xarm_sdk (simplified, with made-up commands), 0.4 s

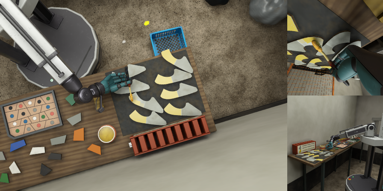R 662 -52 887, 75 66 2, -23 28 -93, 4, tips 15 37 121, 21 58 122, 4 55 123, -13 52 119, -27 53 107. Base. Camera 810 -178 2144, -4 8 -100, 90 44 0
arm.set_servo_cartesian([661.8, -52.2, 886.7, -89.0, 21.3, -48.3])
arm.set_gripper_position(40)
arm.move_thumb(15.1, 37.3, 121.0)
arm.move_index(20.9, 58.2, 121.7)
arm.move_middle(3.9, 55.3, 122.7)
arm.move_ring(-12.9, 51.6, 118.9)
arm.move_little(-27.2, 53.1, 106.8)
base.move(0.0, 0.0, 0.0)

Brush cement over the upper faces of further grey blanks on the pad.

arm.set_servo_cartesian([663.4, -42.5, 865.2, -88.2, 19.3, -46.9])
arm.set_gripper_position(0)
arm.move_thumb(14.7, 52.4, 114.4)
arm.move_index(20.6, 50.2, 119.3)
arm.move_middle(4.4, 52.4, 121.4)
arm.move_ring(-12.2, 48.0, 117.3)
arm.move_little(-28.0, 53.6, 106.9)
